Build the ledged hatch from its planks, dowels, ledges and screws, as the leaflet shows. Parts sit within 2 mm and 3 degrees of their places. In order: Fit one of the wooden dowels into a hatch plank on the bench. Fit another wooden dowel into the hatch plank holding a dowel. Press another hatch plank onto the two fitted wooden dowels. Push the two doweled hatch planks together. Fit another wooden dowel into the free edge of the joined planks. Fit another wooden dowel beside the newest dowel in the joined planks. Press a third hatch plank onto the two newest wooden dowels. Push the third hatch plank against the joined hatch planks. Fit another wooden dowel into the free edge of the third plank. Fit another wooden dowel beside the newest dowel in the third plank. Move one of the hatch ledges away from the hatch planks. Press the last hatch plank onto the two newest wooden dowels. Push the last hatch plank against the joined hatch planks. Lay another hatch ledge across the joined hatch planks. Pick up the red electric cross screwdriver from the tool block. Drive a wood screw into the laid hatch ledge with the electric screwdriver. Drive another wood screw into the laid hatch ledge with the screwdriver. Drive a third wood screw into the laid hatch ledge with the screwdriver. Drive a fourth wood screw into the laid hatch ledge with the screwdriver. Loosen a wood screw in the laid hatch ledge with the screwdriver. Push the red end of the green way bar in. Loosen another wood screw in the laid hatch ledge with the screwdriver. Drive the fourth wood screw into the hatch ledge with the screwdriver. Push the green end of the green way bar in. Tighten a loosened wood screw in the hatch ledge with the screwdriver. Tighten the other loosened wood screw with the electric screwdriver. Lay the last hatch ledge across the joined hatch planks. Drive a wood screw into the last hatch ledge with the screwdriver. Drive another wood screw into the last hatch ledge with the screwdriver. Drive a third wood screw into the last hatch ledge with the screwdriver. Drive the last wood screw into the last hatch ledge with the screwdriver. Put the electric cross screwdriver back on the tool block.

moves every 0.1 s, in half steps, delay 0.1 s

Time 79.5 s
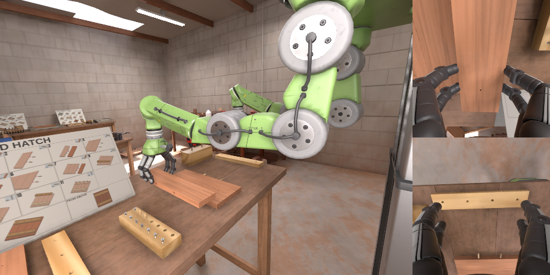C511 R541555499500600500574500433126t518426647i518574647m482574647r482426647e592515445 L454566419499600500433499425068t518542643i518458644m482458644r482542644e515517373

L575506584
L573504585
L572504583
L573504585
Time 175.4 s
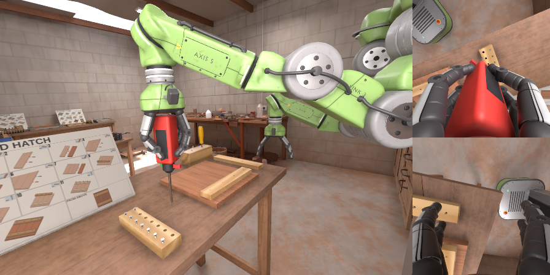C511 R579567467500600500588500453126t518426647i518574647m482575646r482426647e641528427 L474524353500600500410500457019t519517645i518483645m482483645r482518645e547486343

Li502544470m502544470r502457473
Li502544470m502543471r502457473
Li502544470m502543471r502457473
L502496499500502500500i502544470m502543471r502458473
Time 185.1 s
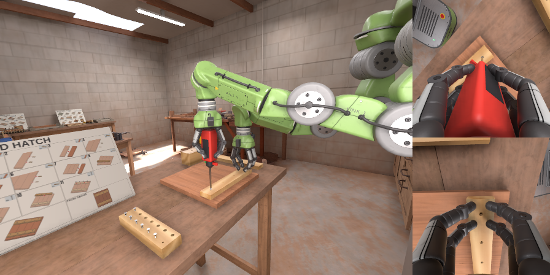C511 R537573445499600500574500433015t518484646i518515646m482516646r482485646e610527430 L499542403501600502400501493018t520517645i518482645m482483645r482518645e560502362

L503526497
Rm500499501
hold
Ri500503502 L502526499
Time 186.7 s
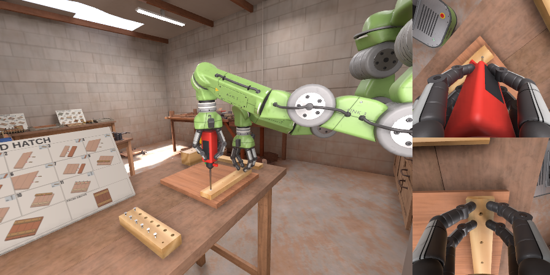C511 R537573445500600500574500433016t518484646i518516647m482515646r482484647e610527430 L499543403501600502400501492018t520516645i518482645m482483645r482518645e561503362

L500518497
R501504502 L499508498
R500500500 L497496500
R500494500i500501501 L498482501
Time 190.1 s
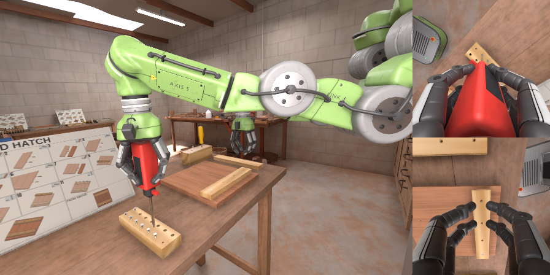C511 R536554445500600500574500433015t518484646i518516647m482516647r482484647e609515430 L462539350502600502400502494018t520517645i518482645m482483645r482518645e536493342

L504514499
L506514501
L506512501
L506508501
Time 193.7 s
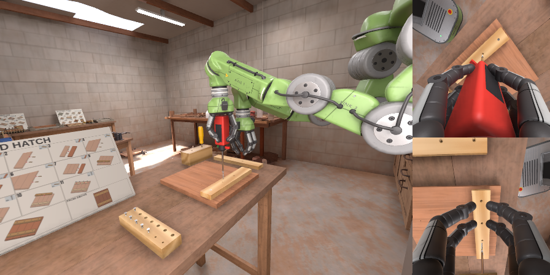C511 R536554445500600500574500433015t518484646i518516647m482516647r482484647e609515430 L512533418502600502400502494018t520517645i518482645m482483645r482518645e565496368

L497508490
L497514490
L501514494
L502514499
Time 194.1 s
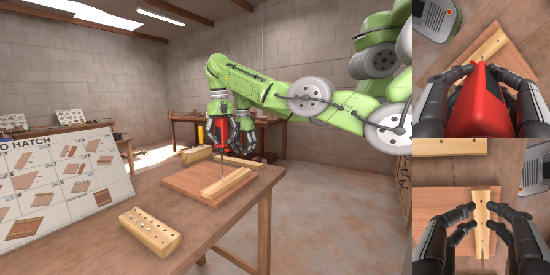C511 R536554445500600500574500433015t518484646i518516647m482516647r482484647e609515430 L511535416502600502400502494018t520517645i518482645m482483645r482518645e565499368

L502518499
L503526497
L505536496e503518497
L505536496
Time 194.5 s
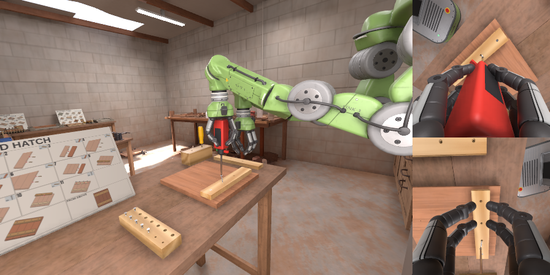C511 R537554445500600500574500433015t518484646i518516647m482516647r482484647e609515430 L511536416500600503400500493018t520516644i518482645m482483645r482518645e565500367

hold
hold
hold
hold
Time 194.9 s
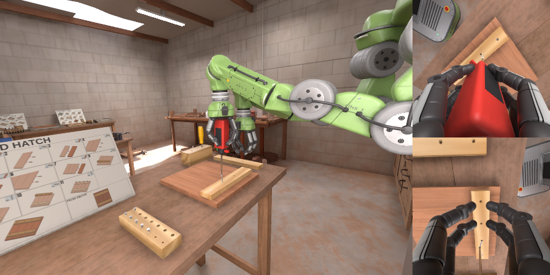C511 R537554445500600500574500433015t518484646i518516647m482516647r482484647e608515431 L511536417500600504400500494018t520516644i518482645m482483645r482518645e565500367

hold
L502530496
L502524499
L502524499
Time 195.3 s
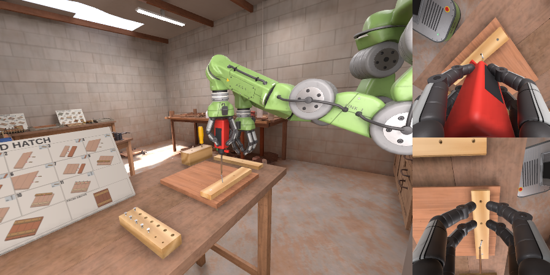C511 R537554445500600500574500433015t518484646i518516647m482516647r482484647e608515431 L511536417500600503400500494018t520516644i518482645m482483645r482518645e565500367

hold
L505530493
L505536493
L505538493
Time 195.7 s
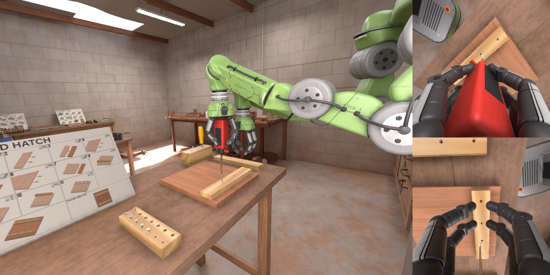C511 R537554445500600500574500433015t518484646i518516647m482516647r482484647e609515431 L511536417500600503400500494018t520516644i518482645m482483645r482518645e565499368

hold
hold
hold
hold
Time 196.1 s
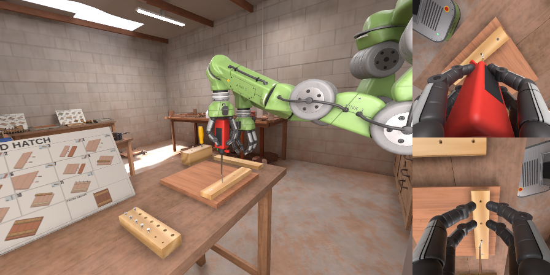C511 R537554445500600500574500433015t518484646i518516647m482516647r482484647e608515431 L511536417500600504400500494018t520516644i518482645m482483645r482518645e565500367

L499530496
L497524497
L497524497
hold
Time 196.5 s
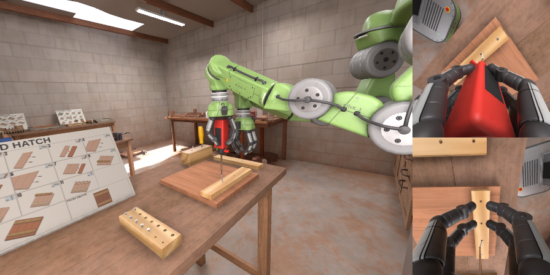C511 R537554445500600500574500433015t518484646i518516647m482516647r482484647e608515431 L510536417501600503400501494018t520516644i518482645m482483645r482518645e564499368

L502530493
L504536492
L504538492
hold
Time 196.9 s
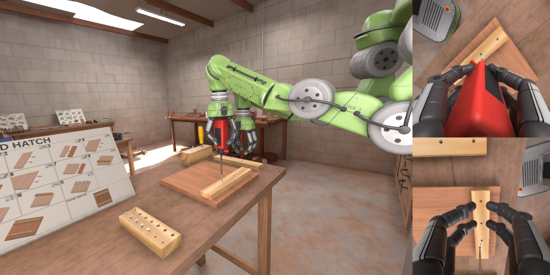C511 R537554445500600500574500433015t518484646i518516647m482516647r482484647e609515430 L511536417500600503400500494018t520516644i518482645m482483645r482518645e565500368

hold
hold
hold
hold
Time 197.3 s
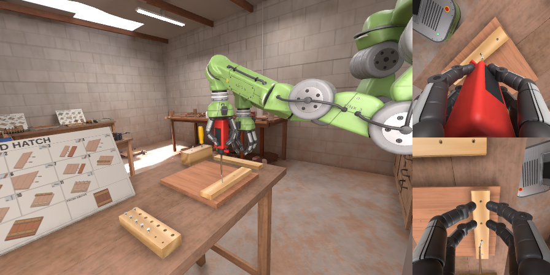C511 R537554445500600500574500433015t518484646i518516647m482516647r482484647e608515431 L511536417500600504400501494018t520516644i518482645m482483645r482518645e565500367

L503530495
L505524493
hold
hold
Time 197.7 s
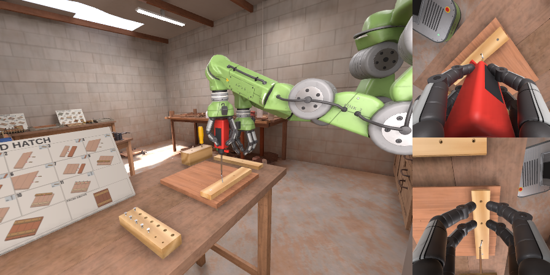C511 R537554445500600500574500433015t518484646i518516647m482516647r482484647e608515431 L511536417500600503400501494018t520516644i518482645m482483645r482518645e565499367

L505530493
L505536493
L505538493
L502538493
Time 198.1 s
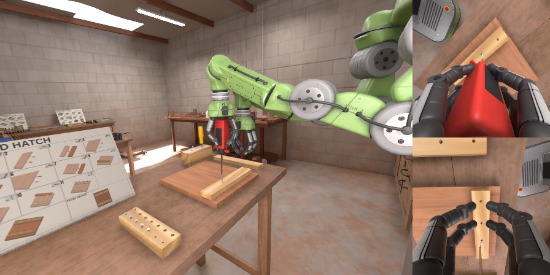C511 R537554445500600500574500433015t518484646i518516647m482516647r482484647e609515430 L511536417500600504400500494018t520516644i518482645m482483645r482518645e565500367

hold
hold
hold
hold
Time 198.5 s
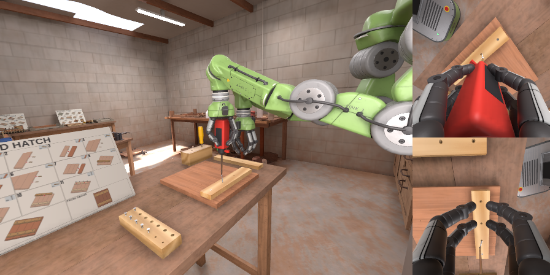C511 R537554445500600500574500433015t518484646i518516647m482516647r482484647e608515431 L511536417500600504400500494018t520516644i518482645m482483645r482518645e565500367

L501530494
L499524496
L497524497
hold
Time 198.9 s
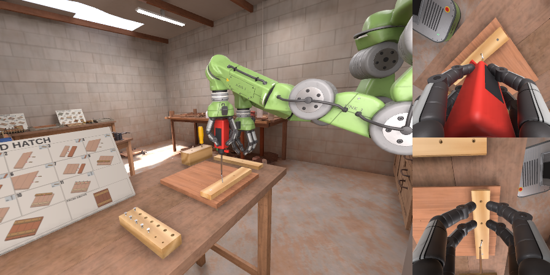C511 R537554445500600500574500433015t518484646i518516647m482516647r482484647e608515431 L510536417501600503400501494018t520516644i518482645m482483645r482518645e565499367

L502530493
L504536492
L504538492
hold
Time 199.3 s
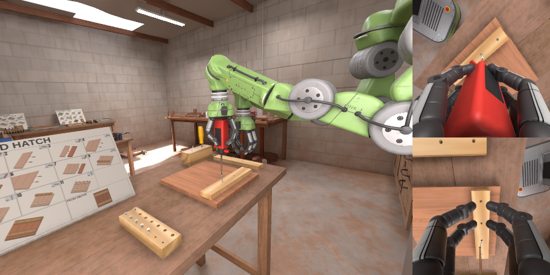C511 R537554445500600500574500433015t518484646i518516647m482516647r482484647e609515431 L511536417500600504400500494018t520516644i518482645m482483645r482518645e565500367

hold
hold
hold
hold
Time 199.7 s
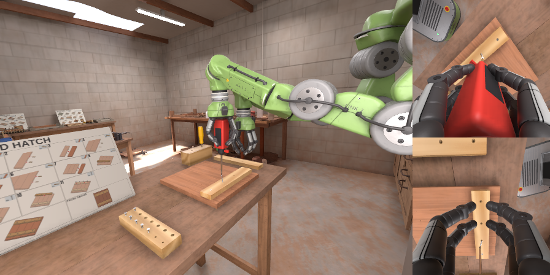C511 R537554445500600500574500433015t518484646i518516647m482516647r482484647e608515431 L511536417500600504400501494018t520516644i518482645m482483645r482518645e565500367

L502530496
L502524499
L502522499
hold
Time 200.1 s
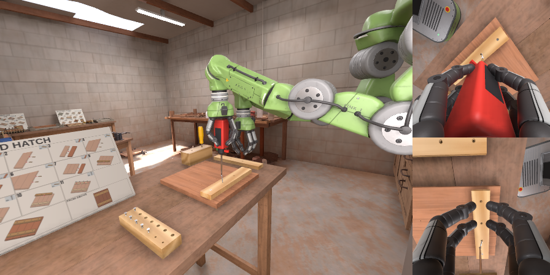C511 R537554445500600500574500433015t518484646i518516647m482516647r482484647e608515431 L510536417501600503400501494018t520516644i518482645m482483645r482518645e565499368

hold
hold
hold
hold
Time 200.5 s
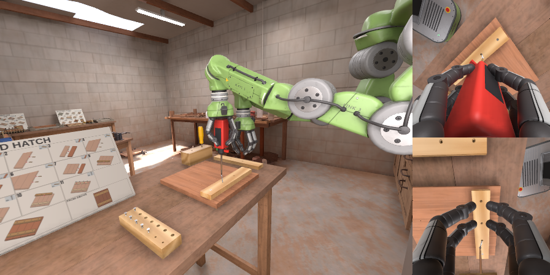C511 R537554445500600500574500433015t518484646i518516647m482516647r482484647e609515430 L511536417501600503400501494018t520516644i518482645m482483645r482518645e565499367

hold
hold
hold
hold
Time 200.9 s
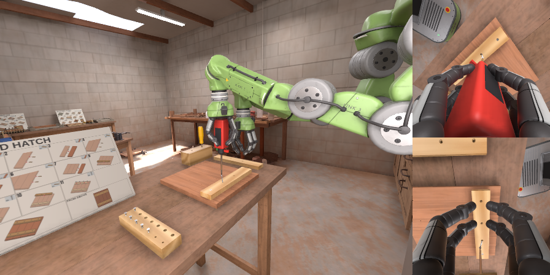C511 R537554445500600500574500433015t518484646i518516647m482516647r482484647e609515430 L511536417501600503400501494018t520516644i518482645m482483645r482518645e565499368

hold
hold
hold
hold
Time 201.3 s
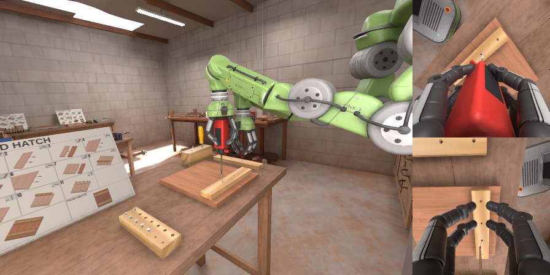C511 R537554445500600500574500433015t518484646i518516647m482516647r482484647e609515430 L511536417501600503400501494018t520516644i518482645m482483645r482518645e565499368

hold
hold
hold
hold
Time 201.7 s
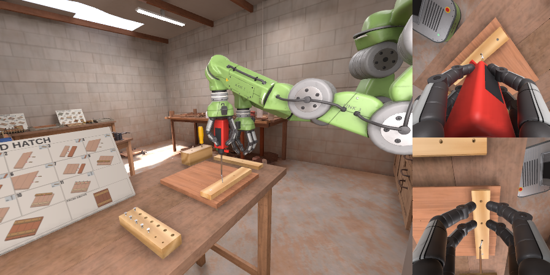C511 R537554445500600500574500433015t518484646i518516647m482516647r482484647e609515430 L511536417501600503400501494018t520516644i518482645m482483645r482518645e565499368

hold
hold
hold
hold
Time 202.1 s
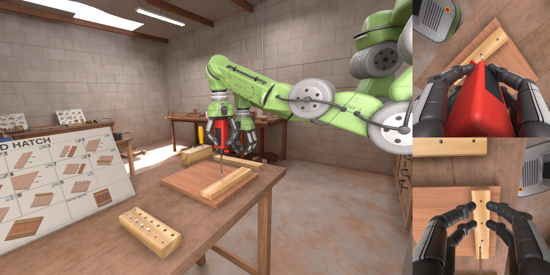C511 R537554445500600500574500433015t518484646i518516647m482516647r482484647e609515430 L511536417501600503400501494018t520516644i518482645m482483645r482518645e565499368

hold
hold
hold
hold
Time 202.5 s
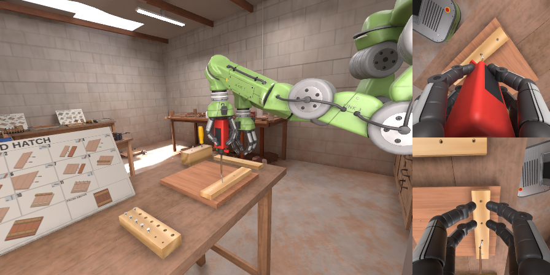C511 R537554445500600500574500433015t518484646i518516647m482516647r482484647e609515430 L511536417500600503400501494018t520516644i518482645m482483645r482518645e565499368

hold
hold
hold
hold
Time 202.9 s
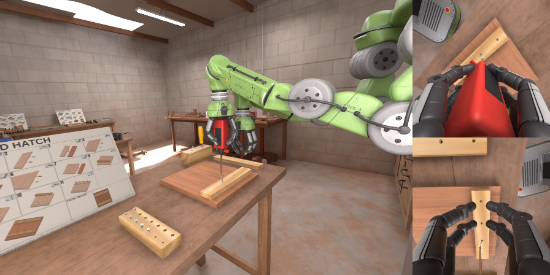C511 R537554445500600500574500433015t518484646i518516647m482516647r482484647e609515430 L511536417500600503400501494018t520516644i518482645m482483645r482518645e565499367

hold
hold
hold
L503512495
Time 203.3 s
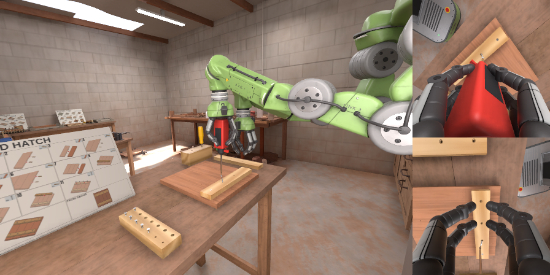C511 R537554445500600500574500433015t518484646i518516647m482516647r482484647e609515430 L511536417500600503400501494018t520516644i518482645m482483645r482518645e565499368

L503504495
L502496496
L503490497
L506484498
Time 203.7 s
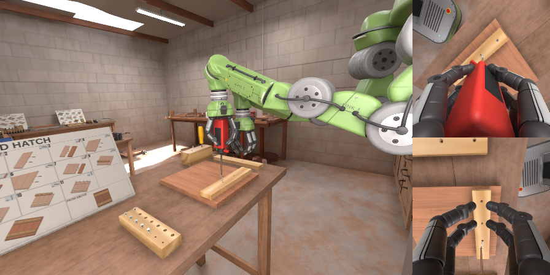C511 R536554446500600500574500433015t518484646i518516647m482516647r482484647e609515430 L510535417501600502400502494018t520516644i518482645m482483645r482518645e565498367

L504480499
L505482503
L506486508
L505492506
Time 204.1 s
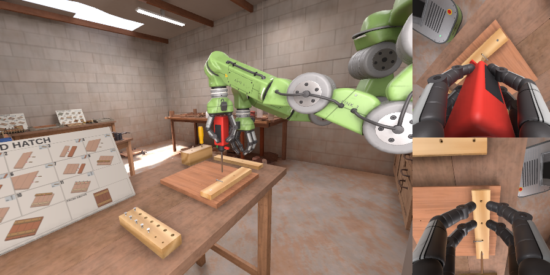C511 R537554445500600500574500433015t518484646i518516647m482516647r482484647e609515430 L511532417502600502400502494018t520516644i518482645m482483645r482518645e565495368

hold
hold
hold
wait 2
Rt500497501i500503501m500503501r500497501
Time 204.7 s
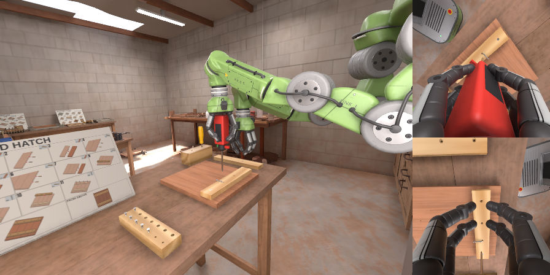C511 R536554445500600500574500433015t518484646i518516647m482516647r482484647e609515430 L511532418502600502400502494018t520516644i518482645m482483645r482518645e565495368

Rt500483505i500516505m500517505r500484505
Rt500464505i500537505m500537505r500463505
Rt500453501i500549500m500549500r500451500
Rt500460495i500542495m500542495r500458495
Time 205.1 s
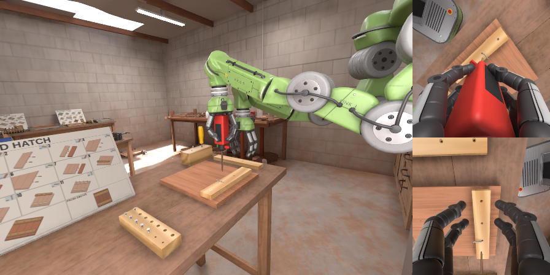C511 R536554445500600500574500433083t518450652i518549652m482549652r482451652e609515430 L511532418502600502400502494018t520516644i518482645m482483645r482518645e565495368

Rt500476494
hold
hold
Rt500499500
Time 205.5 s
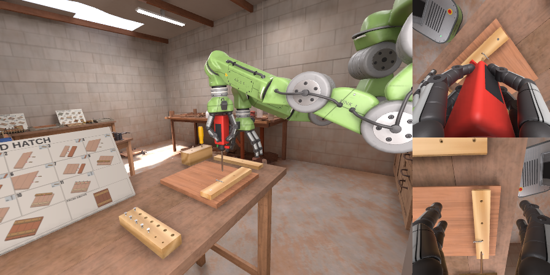C511 R536554445500600500574500433126t518426646i518573647m482573647r482427647e609515430 L511532418502600502400502494018t520516644i518482645m482483645r482518645e565495368

Ri500501500
hold
R499500496500494500500t500509500i500494500m500494500r500505500 L495498491
R491504492500484500500t500513500i500488500m500489500r500511500 L480500475
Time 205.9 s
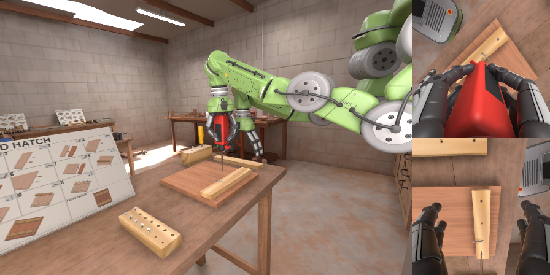C511 R536554445500600500574500433126t518426647i518574647m482573647r482427647e609515430 L511532418502600502400502494018t520516644i518482645m482483645r482518645e565495368

R480508485500472500500t500511500i500489500m500488500r500511500 L459504454498500501500
R472512479500462500500t500508500i500489500m500489500r500511500 L439506433
R465514474501452502500t500506500i500489500m500489500r500511500 L428508420
R459518469501442502500t500505500i500489500m500489500r500511500 L424508415500500503500
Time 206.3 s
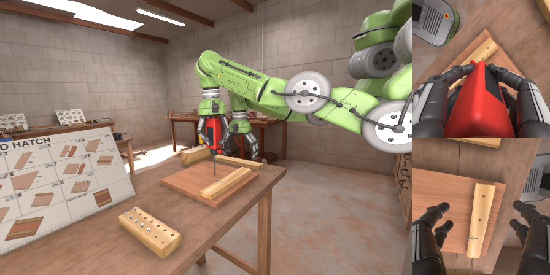C511 R531557442500600500590500456099t518442647i518557647m482557647r482443647e604515429 L499534405502600501400502494018t520516644i518482645m482483645r482518645e560495364

R456520469501436502500t500505500i500489500m500489500r500511500 L428508417
R455520467501434502500t500506500i500489498m500489498r500511498 L432506421498500504500
R454520470501436502500t500507500i500489494m500489493r500511494 L445504437
R453520469501434502500t500508500i500488488m500488488r500512488 L461500457
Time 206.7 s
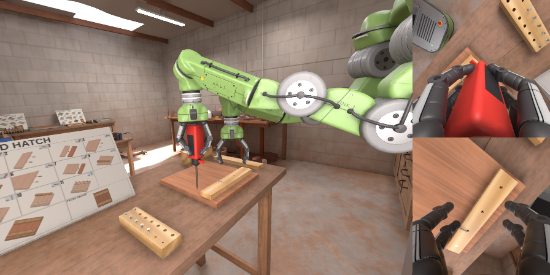C511 R522561436501600501600499494081t518448647i518545646m482545646r482455646e599514428 L486536391500600500400500494018t520516644i518482645m482483645r482518645e554496359

R454520470500434503500t500509497i500488486m500488486r500512486 L481498477
R456520469500434503500t500509494i500489490m500489491r500511490e463478489 L495498491e493502498
R457518471500436503500t500509490i500490495m500490495r500510495e479486494 L503496497e498496501
R457518471501438504500t500510487i500491498m500491498r500509498e461480488
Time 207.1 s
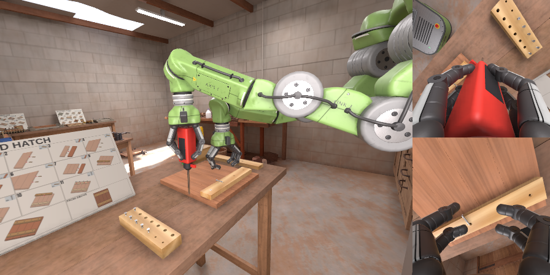C511 R512566429501600502592499540054t518460643i518529632m482529632r482470632e590510425 L482537386500600500400500494018t520516644i518482645m482483645r482518645e551496357

R464516475500446503500t500511490i500489499m500489499r500511499
R472510482500460503500t500509494i500495500m500495500r500506500
R481508487500470503500t500507498i500495500m500495500r500505500
R487506490500476503500t500507499i500496500m500496500r500504500
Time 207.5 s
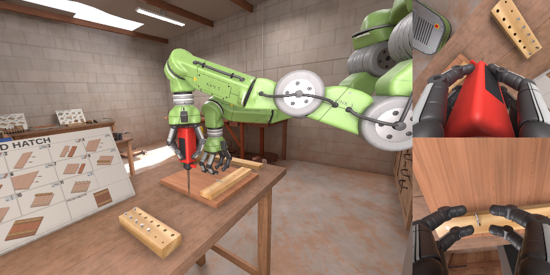C511 R504569424499600502571499571030t518473631i518520631m482519631r482481631e583506423 L482537386500600500400500494018t520516644i518482645m482483645r482518645e551495357

R492502494500484503500t500506500
Rt500505500
Rt500505500
R503498500t500505500
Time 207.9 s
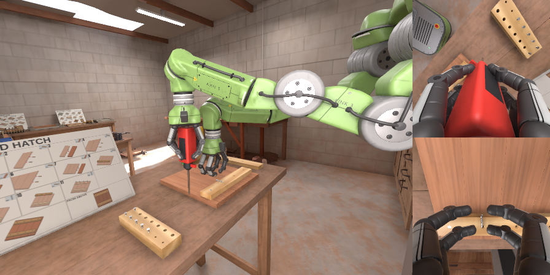C511 R503570423498600501566500575020t518480631i518516631m482516631r482484631e582505422 L482537386500600500400500494018t520516644i518482645m482483645r482518645e551495357

Rt500502499i500497499m500497499r500503499
Rt500505497i500491496m500491496r500509496
R504504502t500501500i500501500m500501500r500499500
R504512502i500503501m500503501r500497501
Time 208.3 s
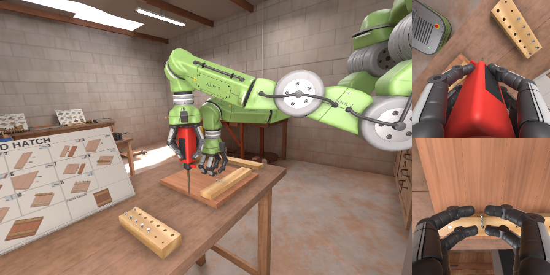C511 R502570423498600501566500575011t518485629i518511629m482511629r482489629e581505422 L482537386500600500400500494018t520516644i518482645m482483645r482518645e551495357

R506520501
R503522500500498500500
R503522500
R503522500
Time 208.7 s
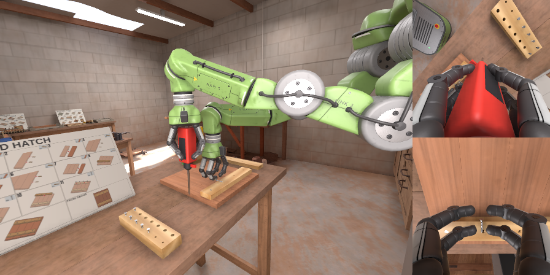C511 R502575423499600501565500576016t518484631i518516630m482516630r482484630e581507422 L482537386500600500400500494018t520516644i518482645m482483645r482518645e551495357

R506516501501500502500
hold
R503500500
hold
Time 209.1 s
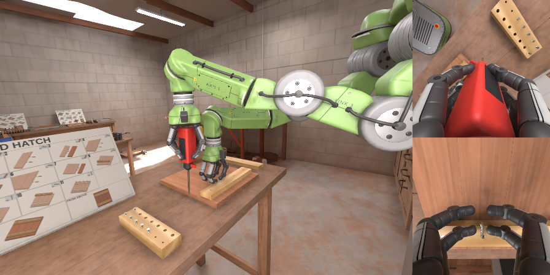C511 R502577423498600502565500576016t518484631i518516630m482516630r482484630e581509422 L482537386500600500400500494018t520516644i518482645m482483645r482518645e551495357

hold
Rt500506500i500495500m500496500r500504500
hold
Rm500496500r500504500
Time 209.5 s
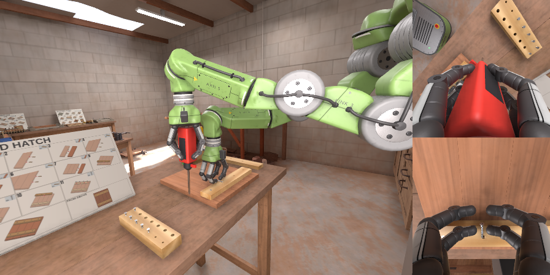C511 R502577423498600502565500576009t518488631i518513630m482513630r482487630e581508422 L482537386500600500400500494018t520516644i518482645m482483645r482518645e551495357

Rt500503500i500495500m500496501r500504501
Rt500503500i500495500m500496501r500504501
Rt500503500i500495500m500496501r500504501
Rt500504500i500495500m500495500r500505500
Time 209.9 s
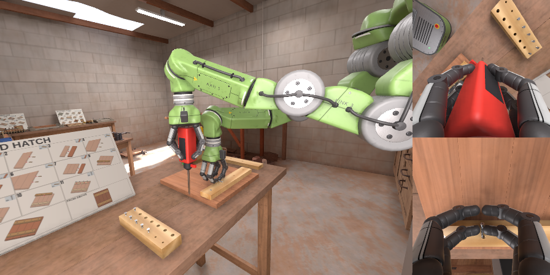C511 R502577423498600502565500576000t518492631i518507630m482509630r482491630e581508422 L482537386500600500400500494018t520516644i518482645m482483645r482518645e551495357

Rt500504500m500495500r500505500
Rt500501499i500497499m500498499r500502499
Ri500497497m500498498r500502498
Ri500497497
